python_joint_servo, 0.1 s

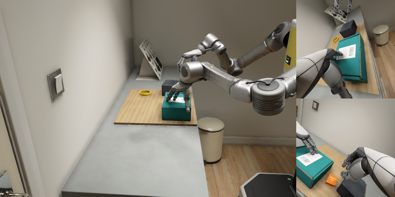R joints 33 35 -26 126 26 -85 47, 644 -160 1035, 22 21 -95, 96 14 25, 14, tips 17 43 134, 26 73 136, 6 73 135, -11 74 131. L joints 56 47 -55 102 71 -62 0, 673 122 938, 0 6 -100, -50 87 5, 104, tips 6 32 123, 26 -138 121, 5 -156 120, -16 -139 122. Torso joints 746. Base. Camera 696 1272 1449, 11 -92 -38, -99 -11 -3
right.servo_j([0.583, 0.606, -0.447, 2.193, 0.456, -1.475, 0.815])
right.gripper.move(0.014)
right.move_thumb(0.017, 0.043, 0.134)
right.move_index(0.026, 0.073, 0.136)
right.move_middle(0.006, 0.073, 0.135)
right.move_ring(-0.011, 0.074, 0.131)
left.servo_j([0.981, 0.822, -0.955, 1.782, 1.237, -1.076, -0.004])
left.gripper.move(0.104)
left.move_thumb(0.006, 0.032, 0.123)
left.move_index(0.026, -0.138, 0.121)
left.move_middle(0.005, -0.156, 0.120)
left.move_ring(-0.016, -0.139, 0.122)
torso.move(0.746)
base.move(0.000, 0.000, 0.000)

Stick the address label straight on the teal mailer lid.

right.servo_j([0.585, 0.606, -0.447, 2.190, 0.457, -1.475, 0.814])
right.move_index(0.026, 0.072, 0.136)
right.move_middle(0.006, 0.073, 0.136)
left.servo_j([0.998, 0.809, -0.976, 1.755, 1.251, -1.114, -0.003])
left.move_index(0.026, -0.134, 0.124)
left.move_middle(0.007, -0.155, 0.120)
left.move_ring(-0.013, -0.145, 0.116)
